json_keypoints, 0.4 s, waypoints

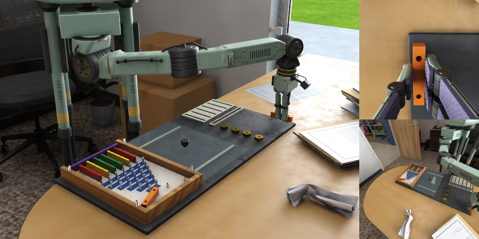R 426 636 41, 0 0 -100, 62 -78 0, 13. Base. Camera 1732 -3 668, -89 18 -42, 21 98 -1
{"arm": {"points": [426.0, 636.2, 160.7, 415.5, 649.1, 40.8, 436.0, 623.3, 40.7]}, "base": [0.0, 0.0, 0.000]}

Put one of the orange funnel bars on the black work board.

{"arm": {"points": [426.3, 635.0, 154.0, 417.7, 645.9, 34.1, 434.5, 624.5, 34.0]}, "base": [0.1, 0.0, 0.000]}
